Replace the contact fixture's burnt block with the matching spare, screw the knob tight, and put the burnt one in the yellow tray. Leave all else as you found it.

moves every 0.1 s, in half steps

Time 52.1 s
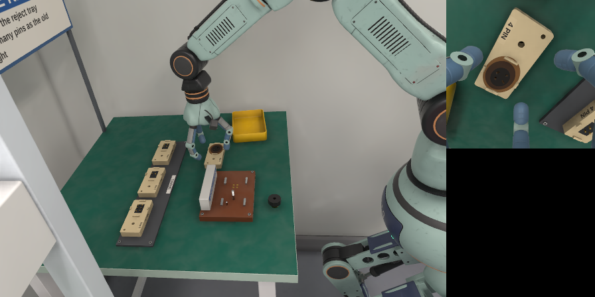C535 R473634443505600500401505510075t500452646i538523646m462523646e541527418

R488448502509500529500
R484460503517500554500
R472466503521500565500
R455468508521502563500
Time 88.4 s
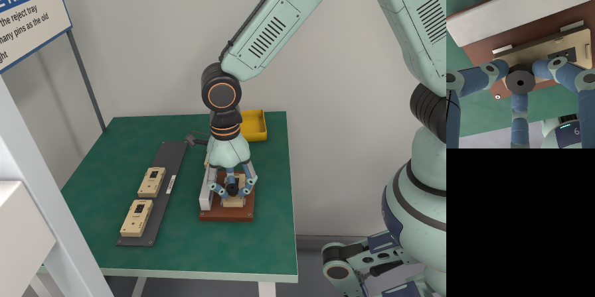C535 R490632395500600500576500565029t500477646i520511646m480511646e556514400

R500500500500380500500
R498500500500380500500
R500500500500380500500t500499500
R500500500500380502500m500501500
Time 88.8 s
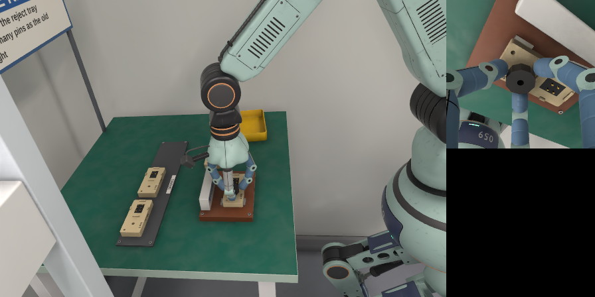C535 R490632395500600500496500600031t500477646i521511646m479511646e556514400

R500500500498382502500t500498500i500501500
R500500500500382500500i501501500m499501500
R500500500500382500500
R500500500500382500500
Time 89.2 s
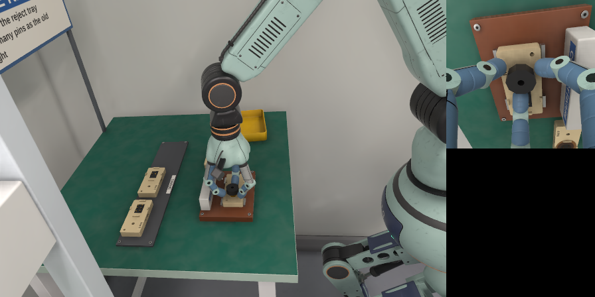C535 R490632394500600500419500559033t500475646i521512646m479512646e556514400

R500500502500380500500
R500500500500380500500
R500500500500380500500
R500500500500382500500
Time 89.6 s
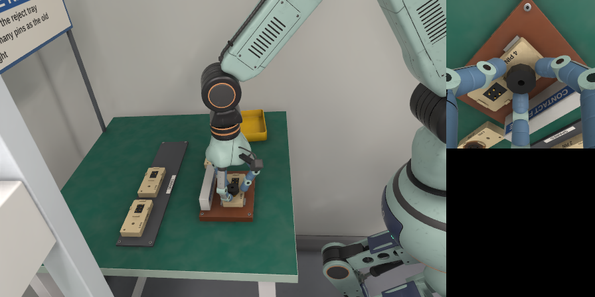C535 R490632395500600500403500474034t500475646i522512646m478512646e556514400

R500500500500382500500
R500500500500380500500
R500500500500380502500
R500500500500378502500
